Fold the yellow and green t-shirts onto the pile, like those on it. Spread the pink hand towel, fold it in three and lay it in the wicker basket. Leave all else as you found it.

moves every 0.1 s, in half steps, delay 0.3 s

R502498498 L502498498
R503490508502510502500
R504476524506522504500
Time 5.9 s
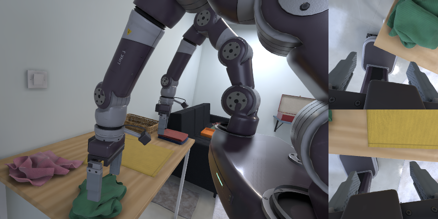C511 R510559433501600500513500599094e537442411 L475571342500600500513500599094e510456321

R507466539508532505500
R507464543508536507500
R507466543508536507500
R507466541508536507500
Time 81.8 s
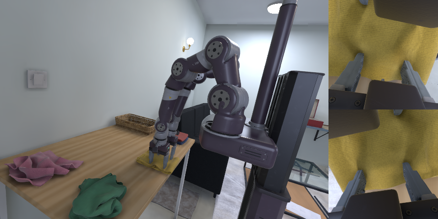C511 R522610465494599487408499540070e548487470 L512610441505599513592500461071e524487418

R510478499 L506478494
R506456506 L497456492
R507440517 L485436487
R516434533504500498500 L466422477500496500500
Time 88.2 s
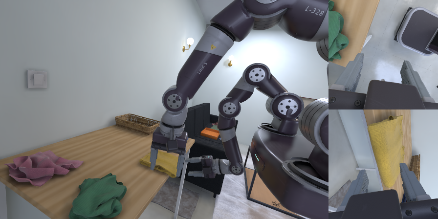C511 R548607440413532538470405512060e580523425 L514568363503599514598500482071e549453338

hold
Re483506511
Re485506511
Re489504509
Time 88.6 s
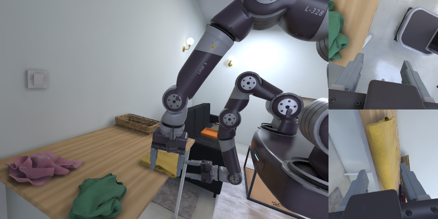C511 R547609441411522539479403509060e582530424 L515568363503599514598500482071e549453338

Re494504506
Re494504506
R498500500
R481504509
R463508517
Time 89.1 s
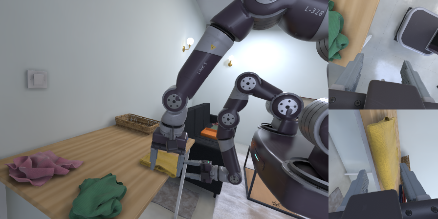C511 R547609441411523539479403509060e581530425 L515568363503599514598500482071e549453338

R454510521
R457510519
R465506516
R473502512
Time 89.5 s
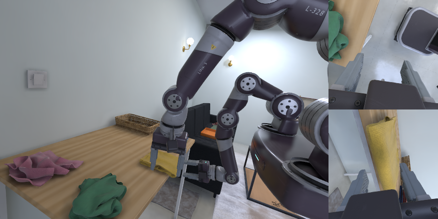C511 R542610443411523539479403509060e579531426 L515568363503599514598500482071e549453339

R485500507
hold
hold
hold
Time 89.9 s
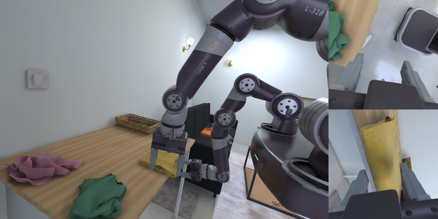C511 R534612446411523539479403509060e577531427 L515568363503599514598500482071e549453338

R500498498500500500496
hold
R502498500500500502496
hold
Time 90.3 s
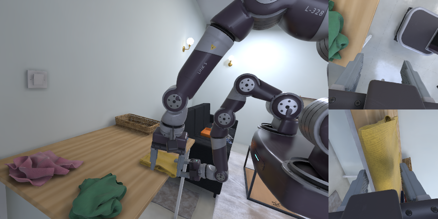C511 R534612446411523539479403509056e577531427 L515568363503599514598500482071e549453338

R502498500500500500496
hold
R502498498500500500496
hold
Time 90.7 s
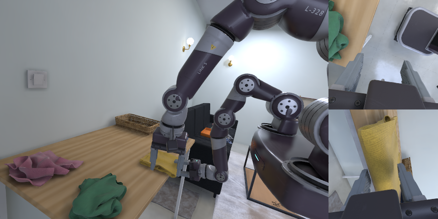C511 R534612446411522539479403509048e578531427 L515568363503599514598500482071e549453338

R500498498500500500496
hold
R502498500500500500496
hold
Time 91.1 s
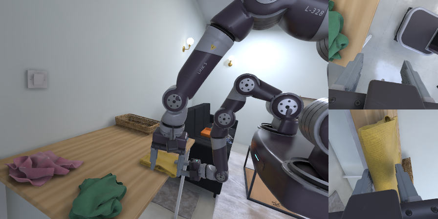C511 R534612446411523539479403509040e577531427 L515568363503599514598500482071e549453338

R502500500500500500496
hold
R500498498500500500496
hold
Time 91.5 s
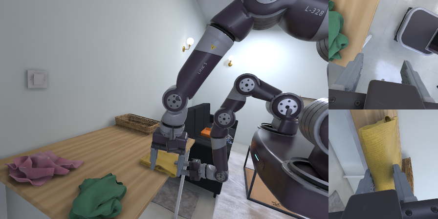C511 R534612446411523539479403509032e577531427 L515568363503599514598500482071e549453338

R502498500500500500496
R502498500
R502498500500500500496
hold
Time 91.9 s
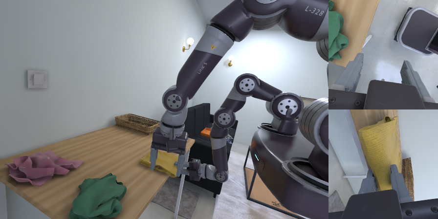C511 R534612446411523539479403509024e577531427 L515568363503599514598500482071e549453338

R502498500500500500496
hold
R500498498500500502496
hold
